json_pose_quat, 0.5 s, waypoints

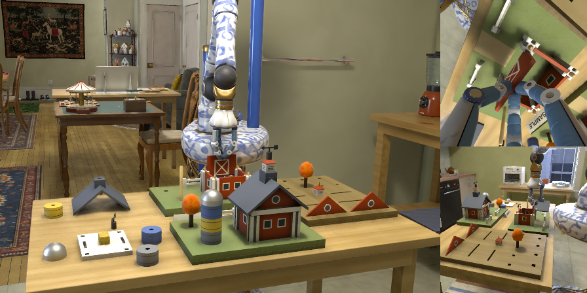R 367 35 131, 1 -2 -100, 91 40 1, 4, tips 0 -11 148, 7 6 147, -8 6 148. Base. Camera 1931 75 488, -98 -3 -21, -3 100 2
{"arm": {"position": [0.367, 0.035, 0.131], "rotation": [0.012, 0.546, 0.838, -0.004], "gripper": 0.004, "thumb": [0.000, -0.011, 0.148], "index": [0.007, 0.006, 0.147], "middle": [-0.008, 0.006, 0.148]}, "base": [0.000, 0.000, 0.000]}

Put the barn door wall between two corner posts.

{"arm": {"position": [0.366, 0.035, 0.080], "rotation": [0.012, 0.545, 0.838, -0.004], "gripper": 0.000, "thumb": [0.000, 0.001, 0.141], "index": [0.007, -0.002, 0.145], "middle": [-0.007, -0.001, 0.146]}}
